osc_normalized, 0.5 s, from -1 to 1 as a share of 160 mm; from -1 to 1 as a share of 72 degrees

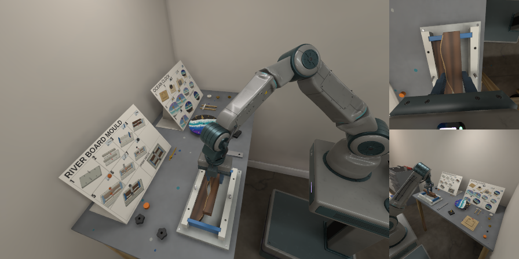R 525 308 114, 1 1 -100, -99 -12 -2, 38. Base. Camera 384 656 704, 38 -65 -66, -90 -43 -9

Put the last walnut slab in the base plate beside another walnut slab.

[-0.070, 0.039, -0.113, 0.000, 0.000, 0.000, 0.50, 0.000, 0.000, 0.000]
